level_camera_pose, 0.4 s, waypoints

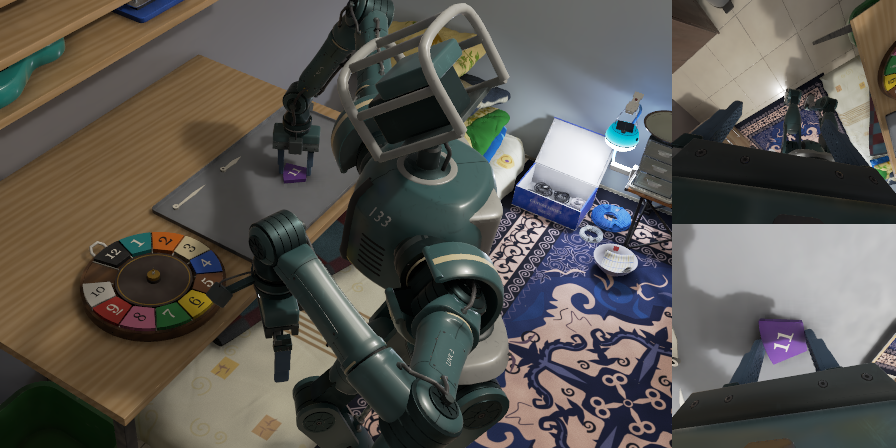R -16 1387 1801, 0 100 0, 100 0 -4, 57. L -28 1025 910, 0 100 0, -21 0 98, 110. Base. Camera 1412, 4 65 76, 100 -6 0
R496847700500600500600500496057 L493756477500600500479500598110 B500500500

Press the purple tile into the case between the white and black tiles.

R496844700500600500600500496047
